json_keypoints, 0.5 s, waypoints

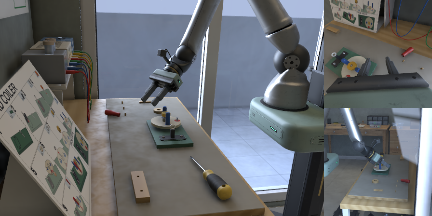R 524 -52 99, 66 41 -63, 52 -85 0, 44. Base. Camera 705 972 429, -20 -92 -32, -98 20 3
{"arm": {"points": [444.7, -101.7, 173.9, 507.6, -25.1, 99.0, 541.2, -79.8, 98.7]}, "base": [0.0, 0.0, 0.000]}

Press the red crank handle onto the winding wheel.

{"arm": {"points": [504.3, -89.3, 187.2, 569.6, -54.0, 87.6, 572.4, -118.1, 87.4]}, "base": [0.0, 0.2, 0.000]}
